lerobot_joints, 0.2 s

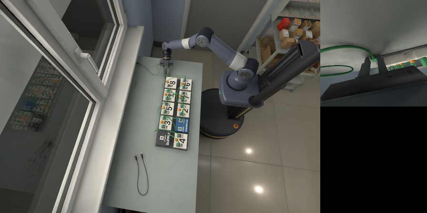R joints 21 76 48 45 85 49, 620 -43 796, -5 76 -64, -100 -7 0, 22. Torso joints 477. Base. Camera 565 715 1935, 5 -38 -93, -99 -13 -1
{"j1.pos": 20.6, "j2.pos": 75.7, "j3.pos": 48.0, "j4.pos": 44.6, "j5.pos": 84.6, "j6.pos": 49.3, "grip.pos": 20, "t1.pos": 477.2, "forward.pos": 0.0, "left.pos": 0.0, "turn_left.pos": 0.0}

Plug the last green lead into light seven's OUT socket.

{"j1.pos": 20.6, "j2.pos": 75.6, "j3.pos": 48.2, "j4.pos": 44.6, "j5.pos": 84.5, "j6.pos": 49.3, "grip.pos": 0, "t1.pos": 477.2, "forward.pos": 0.0, "left.pos": 0.0, "turn_left.pos": 0.0}
